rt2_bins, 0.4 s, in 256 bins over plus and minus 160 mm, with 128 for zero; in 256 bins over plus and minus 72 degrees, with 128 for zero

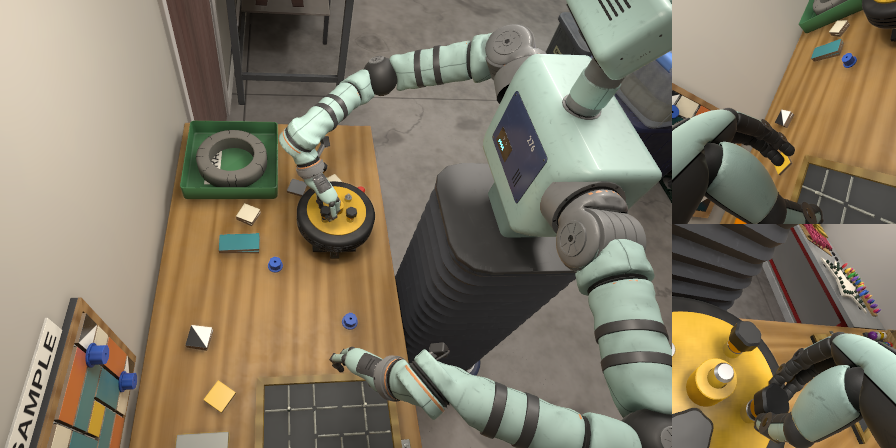R 428 -49 1010, -1 0 -100, -57 82 0, 21, tips 13 22 104, 19 56 105, 5 56 105. L 399 376 1103, 0 0 -100, -83 56 1, 47, tips 13 -9 105, 20 -69 106, 6 -69 105. Base. Camera 522 587 1898, -11 -55 -83, -99 6 9

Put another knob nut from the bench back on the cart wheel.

0 127 127 127 128 127 47 235 128 128 128 128 128 128 128 128 128 128 128 128 128 128 128 106 128 128 128 128 128 128 128 128 128 128 128 128
